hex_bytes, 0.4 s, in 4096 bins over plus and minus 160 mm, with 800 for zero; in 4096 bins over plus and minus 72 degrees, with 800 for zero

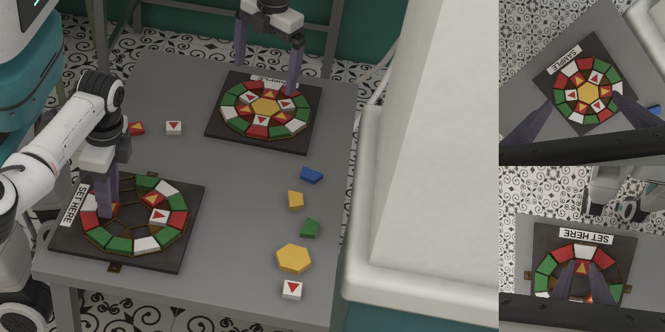R -179 1017 979, 0 100 0, 17 0 99, 30. L 107 948 1318, 0 100 0, 76 0 -64, 128. Base. Camera 1896, 5 68 73, 100 -8 0

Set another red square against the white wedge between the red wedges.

800800800800800800A67800800800800800800005800800800
